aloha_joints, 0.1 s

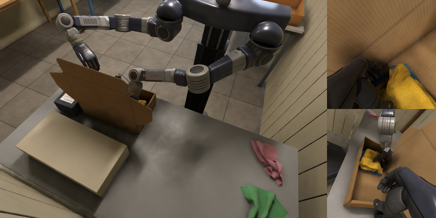R joints 95 78 -67 67 108 -110 -91, 309 -530 982, 0 0 -100, 34 94 0, 22, tips 15 28 124, 21 66 125, 4 65 125, -12 66 121, -27 68 109. L joints -44 81 -107 42 61 -72 98, 405 -287 820, -4 -1 -100, -100 1 4, 63, tips 15 -4 124, 21 -83 125, 4 -83 125, -12 -83 122, -27 -85 110. Torso joints 551. Base. Camera 848 81 1642, -55 -21 -81, -40 92 4
[-0.774, 1.408, -1.876, 0.733, 1.056, -1.259, 1.715, 0.66, 0.015, -0.004, 0.124, 0.021, -0.083, 0.125, 0.004, -0.083, 0.125, -0.012, -0.083, 0.122, -0.027, -0.085, 0.110, 1.662, 1.360, -1.173, 1.171, 1.887, -1.927, -1.589, 0.23, 0.015, 0.028, 0.124, 0.021, 0.066, 0.125, 0.004, 0.065, 0.125, -0.012, 0.066, 0.121, -0.027, 0.068, 0.109, 0.551, 0.000, 0.000, 0.000]

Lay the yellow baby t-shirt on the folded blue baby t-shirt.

[-0.794, 1.375, -1.914, 0.713, 1.015, -1.243, 1.757, 0.49, 0.018, -0.027, 0.123, 0.021, -0.083, 0.125, 0.004, -0.083, 0.126, -0.012, -0.083, 0.122, -0.027, -0.085, 0.110, 1.655, 1.363, -1.173, 1.161, 1.887, -1.928, -1.591, 0.23, 0.015, 0.028, 0.124, 0.021, 0.066, 0.125, 0.004, 0.065, 0.125, -0.012, 0.066, 0.121, -0.027, 0.068, 0.109, 0.550, 0.000, 0.000, 0.000]
